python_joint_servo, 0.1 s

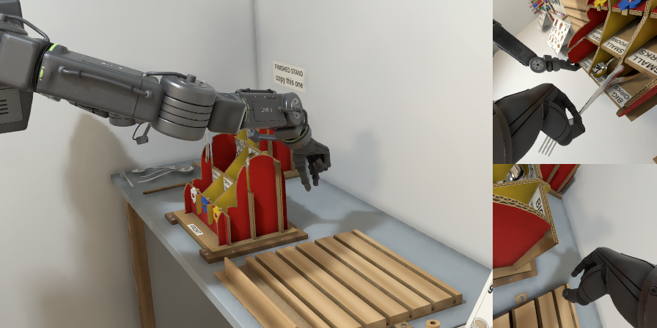R joints 67 25 -83 60 61 -44 2, 669 -134 122, 6 -18 -98, 80 59 -6, 14, tips 13 21 105, 13 58 105, 5 36 62, -8 34 56, -18 33 50. L joints 41 51 -76 122 -36 -47 6, 536 125 242, 95 27 -12, -27 96 1, 0, tips 17 -32 90, 16 -43 91, 5 -37 53, -8 -36 47, -18 -35 43. Torso joints 825. Base. Camera 36 -1334 612, 36 88 -31, 92 -39 -6
right.servo_j([1.177, 0.435, -1.447, 1.053, 1.071, -0.769, 0.033])
right.gripper.move(0.014)
right.move_thumb(0.013, 0.021, 0.105)
right.move_index(0.013, 0.058, 0.105)
right.move_middle(0.005, 0.036, 0.062)
right.move_ring(-0.008, 0.034, 0.056)
right.move_little(-0.018, 0.033, 0.050)
left.servo_j([0.716, 0.892, -1.330, 2.127, -0.629, -0.826, 0.113])
left.gripper.move(0.000)
left.move_thumb(0.017, -0.032, 0.090)
left.move_index(0.016, -0.043, 0.091)
left.move_middle(0.005, -0.037, 0.053)
left.move_ring(-0.008, -0.036, 0.047)
left.move_little(-0.018, -0.035, 0.043)
torso.move(0.825)
base.move(0.000, 0.000, 0.000)

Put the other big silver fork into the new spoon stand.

right.servo_j([1.177, 0.436, -1.447, 1.055, 1.071, -0.769, 0.034])
right.move_thumb(0.012, 0.021, 0.105)
right.move_index(0.012, 0.058, 0.105)
right.move_middle(0.005, 0.037, 0.062)
right.move_ring(-0.008, 0.034, 0.055)
right.move_little(-0.018, 0.033, 0.049)
left.servo_j([0.732, 0.842, -1.312, 1.977, -0.710, -0.713, 0.139])
left.move_thumb(0.018, -0.041, 0.085)
left.move_index(0.017, -0.039, 0.089)
